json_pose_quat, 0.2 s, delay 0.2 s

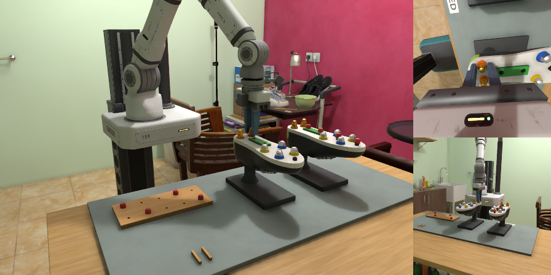R 524 165 182, -1 1 -100, 100 -8 -1, 23. Base. Camera 1236 -423 445, -82 49 -30, 52 85 -2
{"arm": {"position": [0.524, 0.165, 0.182], "rotation": [0.005, -0.734, -0.679, 0.001], "gripper": 0.023}, "base": [0.000, 0.000, 0.000]}

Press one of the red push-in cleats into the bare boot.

{"arm": {"position": [0.524, 0.163, 0.203], "rotation": [0.005, -0.730, -0.684, 0.001]}}
